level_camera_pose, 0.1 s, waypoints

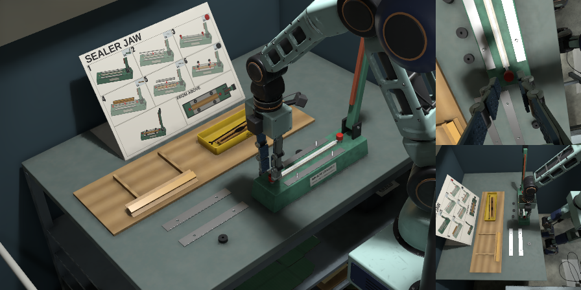R 44 1047 1247, 0 100 1, 62 1 -79, 30. Base. Camera 1151, -5 61 79, 100 8 0
R511762562500600501562501421030 B500500500

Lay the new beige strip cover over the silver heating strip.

R477761560486598517560522423028
